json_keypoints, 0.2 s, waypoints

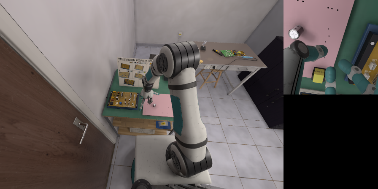R 519 136 101, 1 0 -100, 73 68 1, 27, tips 0 -22 147, 113 -37 129, 12 17 147, -13 17 147, -113 -36 129. Base. Camera 15 187 896, 58 -1 -82, -2 -100 0
{"arm": {"points": [517.5, 135.6, 221.5, 501.7, 120.1, 101.2, 535.8, 152.1, 101.7], "thumb": [0.0, -21.6, 146.9], "index": [112.8, -36.7, 129.1], "middle": [12.3, 17.2, 146.9], "ring": [-12.6, 17.2, 146.8], "little": [-113.2, -36.3, 129.0]}, "base": [0.0, 0.0, 0.000]}

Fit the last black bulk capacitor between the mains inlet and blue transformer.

{"arm": {"points": [506.8, 86.1, 221.5, 489.2, 73.0, 101.3, 526.8, 99.5, 101.7], "thumb": [0.0, -21.7, 146.2], "index": [112.6, -36.9, 129.0], "middle": [12.2, 17.1, 146.9], "ring": [-13.2, 17.4, 145.9], "little": [-112.5, -36.7, 129.1]}, "base": [0.5, 0.0, 0.000]}
